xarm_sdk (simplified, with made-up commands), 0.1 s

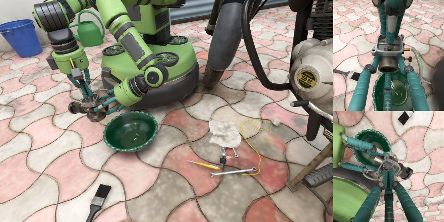R 527 106 304, -1 3 -100, 100 -3 -1, 6. L 513 138 243, 39 -78 -49, -67 -60 43, 46. Camera 832 584 631, -65 -39 -65, -46 89 -7
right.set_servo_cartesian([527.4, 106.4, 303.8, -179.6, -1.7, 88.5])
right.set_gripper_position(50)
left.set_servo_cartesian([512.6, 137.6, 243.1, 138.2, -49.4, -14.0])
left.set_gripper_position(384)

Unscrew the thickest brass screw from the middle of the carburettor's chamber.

right.set_servo_cartesian([527.2, 106.3, 303.6, -179.1, -1.6, 81.5])
right.set_gripper_position(175)
left.set_servo_cartesian([512.8, 137.9, 244.4, 137.6, -49.5, -13.3])
left.set_gripper_position(302)
